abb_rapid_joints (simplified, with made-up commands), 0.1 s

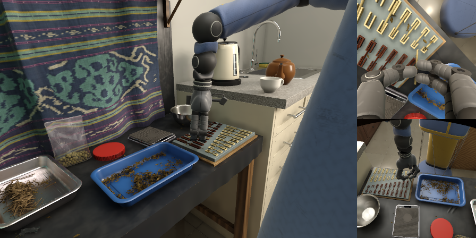R joints 107 31 -112 125 -68 1 40, 606 -67 70, 5 6 -100, -80 61 0, 0, tips 0 -10 159, 15 9 160, -15 9 160. Torso joints 566. Base. Camera 49 311 385, 83 -45 -34, -49 -87 -4
MoveAbsJ [106.8,30.5,-111.7,125.4,-68.1,1.4,40.2], v10, fine, tool0;
g_MoveTo 0.0;
Set_thumb [0.0,-10.4,158.7];
Set_index [15.2,8.7,160.0];
Set_middle [-15.2,8.6,160.2];
Set_torso [566.0];
Set_base [0.0,0.0,0.0];

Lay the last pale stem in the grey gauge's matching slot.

MoveAbsJ [106.9,37.5,-113.1,127.8,-69.0,-1.8,53.8], v400, fine, tool0;
Set_thumb [0.0,-7.6,157.4];
Set_index [15.2,5.8,158.3];
Set_middle [-15.2,6.5,159.0];
